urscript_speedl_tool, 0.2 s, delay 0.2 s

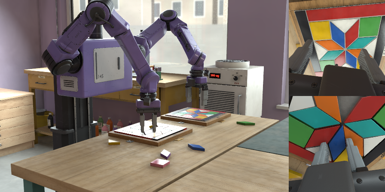R 13 411 1560, 0 100 0, 99 0 12, 38. L 249 354 1862, 0 100 0, -60 0 80, 94. Base. Camera 445, 0 17 99, 100 1 0

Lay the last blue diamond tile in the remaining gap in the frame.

speedl(in_tool([-0.085, 0.072, -0.067, 0.00, 0.00, -0.04]), a=5) # right
rq_move(153) # right
speedl(in_tool([0.000, 0.000, 0.000, 0.00, 0.00, 0.00]), a=5) # left
rq_move(0) # left
set_base([0.000, 0.000, 0.00])
